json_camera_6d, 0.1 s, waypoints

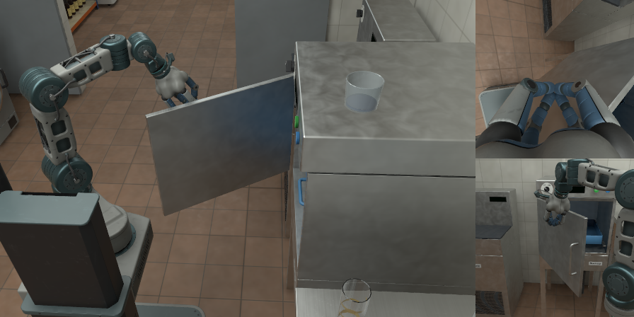R -150 -170 1426, 46 55 70, 62 36 -69, 6, tips 0 -12 157, 10 0 156, 0 12 157, -11 0 156. Camera 1860, -2 -78 -63
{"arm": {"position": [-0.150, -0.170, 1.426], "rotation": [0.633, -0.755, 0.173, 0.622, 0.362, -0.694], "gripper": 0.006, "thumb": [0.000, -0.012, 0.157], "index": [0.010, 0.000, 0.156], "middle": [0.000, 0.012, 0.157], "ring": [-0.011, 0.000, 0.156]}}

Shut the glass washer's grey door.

{"arm": {"position": [-0.120, -0.124, 1.371], "rotation": [0.648, -0.739, 0.187, 0.593, 0.335, -0.733], "gripper": 0.000, "thumb": [0.000, -0.010, 0.156], "index": [0.009, 0.000, 0.155], "middle": [0.000, 0.010, 0.155], "ring": [-0.009, 0.000, 0.155]}}
